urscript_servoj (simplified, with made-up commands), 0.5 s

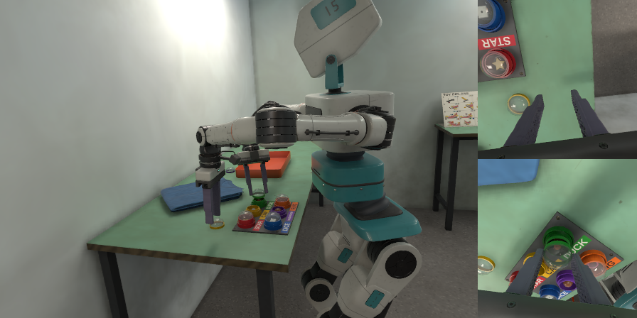R joints 92 60 -101 127 -81 62 145, 340 -128 64, -5 40 -91, -99 -14 0, 51. L joints 101 29 -104 92 -83 78 -138, 506 122 88, 6 -2 -100, 32 95 0, 50. Torso joints 317. Base. Camera 415 1025 485, -1 -97 -24, -100 3 -9
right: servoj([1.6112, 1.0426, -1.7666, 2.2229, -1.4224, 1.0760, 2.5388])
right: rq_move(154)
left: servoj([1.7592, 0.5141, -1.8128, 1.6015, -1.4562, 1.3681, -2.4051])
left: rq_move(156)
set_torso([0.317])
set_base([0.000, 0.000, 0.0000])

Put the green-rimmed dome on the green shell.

right: servoj([1.5945, 1.0411, -1.7745, 2.2157, -1.4386, 1.0633, 2.5316])
right: rq_move(169)
set_base([0.000, 0.000, -0.0003])
